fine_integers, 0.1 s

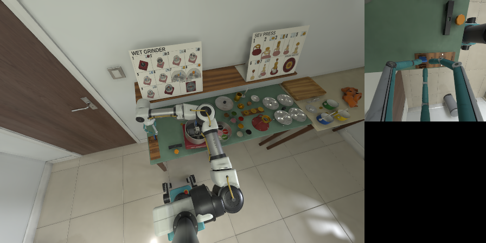R 561 98 137, -14 0 -99, -85 51 11, 22, tips 0 -18 200, 15 9 200, -15 9 199. Base. Camera 119 -19 1016, 48 -12 -87, -25 -97 0
56145,9763,13660,14894,-26265,-967,2241,0,-1754,19991,1529,889,19957,-1523,880,19938,0,0,0

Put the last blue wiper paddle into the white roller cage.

56241,10603,11602,14934,-26326,-1000,2257,0,-1832,19970,1556,919,19966,-1534,868,19958,-1,-16,2
